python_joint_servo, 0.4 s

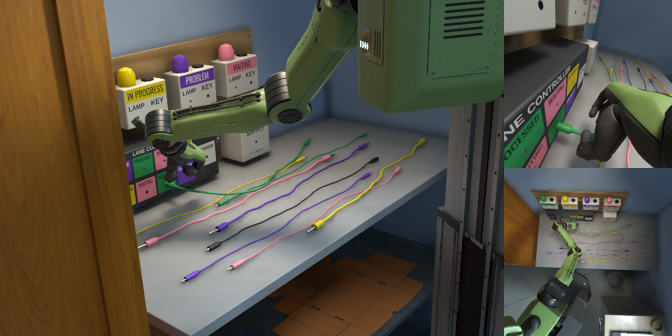R joints 10 42 66 -95 140, 362 -621 894, 19 -33 -93, -84 -54 2, 14, tips 17 27 107, 17 68 108, 6 43 74, -10 41 65. Torso joints 831. Base. Camera 480 805 1455, -19 -91 -36, -97 22 -6
arm.servo_j([0.177, 0.727, 1.152, -1.653, 2.448])
arm.gripper.move(0.014)
arm.move_thumb(0.017, 0.027, 0.107)
arm.move_index(0.017, 0.068, 0.108)
arm.move_middle(0.006, 0.043, 0.074)
arm.move_ring(-0.010, 0.041, 0.065)
torso.move(0.831)
base.move(0.000, 0.000, 0.000)

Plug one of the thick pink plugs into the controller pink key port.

arm.servo_j([-0.108, 0.806, 1.463, -1.464, 2.491])
arm.gripper.move(0.016)
arm.move_thumb(0.017, 0.025, 0.107)
arm.move_index(0.017, 0.069, 0.108)
